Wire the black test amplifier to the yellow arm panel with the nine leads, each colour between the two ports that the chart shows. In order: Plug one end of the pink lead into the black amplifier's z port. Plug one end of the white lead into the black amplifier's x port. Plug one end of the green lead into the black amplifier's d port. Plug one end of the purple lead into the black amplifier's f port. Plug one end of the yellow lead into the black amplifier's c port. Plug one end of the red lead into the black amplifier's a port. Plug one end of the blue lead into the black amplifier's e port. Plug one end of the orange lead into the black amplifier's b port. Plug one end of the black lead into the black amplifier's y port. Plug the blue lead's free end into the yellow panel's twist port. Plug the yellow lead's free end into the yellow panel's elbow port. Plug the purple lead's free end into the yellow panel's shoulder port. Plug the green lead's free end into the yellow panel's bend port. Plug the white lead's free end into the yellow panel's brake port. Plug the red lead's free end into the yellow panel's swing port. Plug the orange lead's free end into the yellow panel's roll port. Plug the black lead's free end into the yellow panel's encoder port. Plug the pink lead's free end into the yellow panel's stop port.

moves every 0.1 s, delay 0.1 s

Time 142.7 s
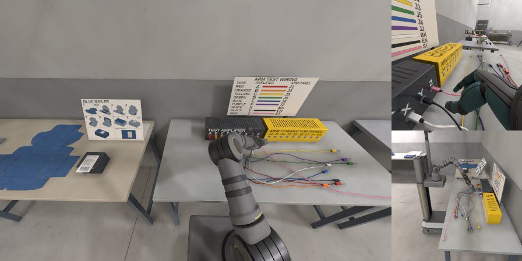C545 R596666388505574567600500492015t513520604i513559605m506537562e521590311

B501481500
B501473500
B502466500
B502459500
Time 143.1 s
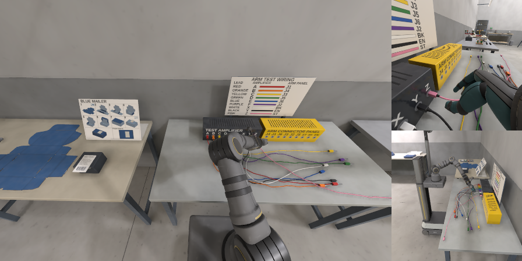C545 R598667391505574567600500492015t513520604i513559605m506537562e526590314

B502452499
B502445499
B503439499
B503434500
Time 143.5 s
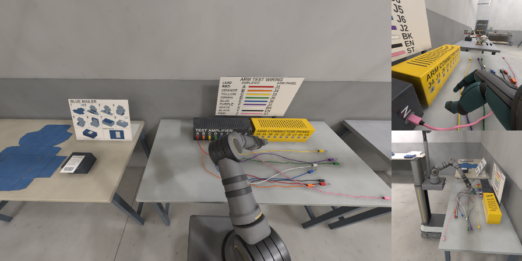C544 R606662393505574567600500491015t513520604i513559605m506537562e534586316

B503430500
B503427500
B503424499
B503422499
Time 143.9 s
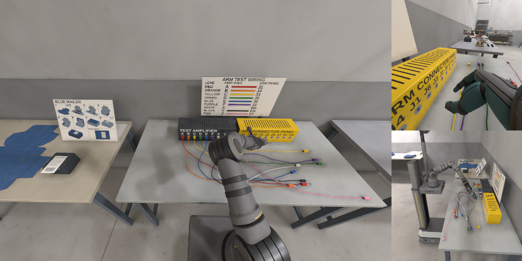C545 R605664394505574567600500492015t513520604i513559605m506537562e534588317

B503421499
B504421500
B504421500
B503423499
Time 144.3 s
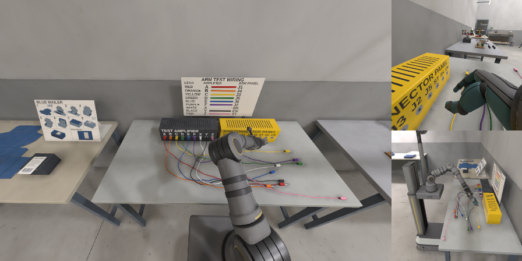C544 R604662394504574567600501493015t513520604i513559605m506537562e530585316

B503425499
B503429499
B503433500
B503438499
